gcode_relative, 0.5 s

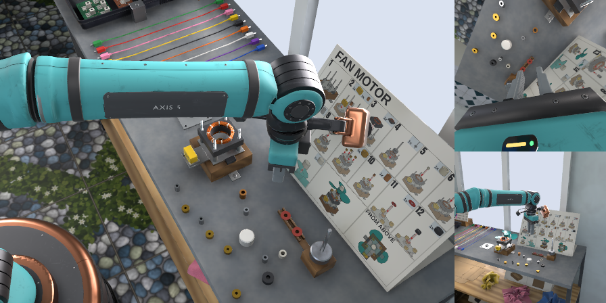R 753 -55 175, -1 1 -100, 35 94 0, 26. Camera 542 -517 926, 13 57 -81, 97 -23 0

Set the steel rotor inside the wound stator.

G91 G1 X42.3 Y-97.9 Z1.4 A-0.1 B0.1 C-20.5 S25.0
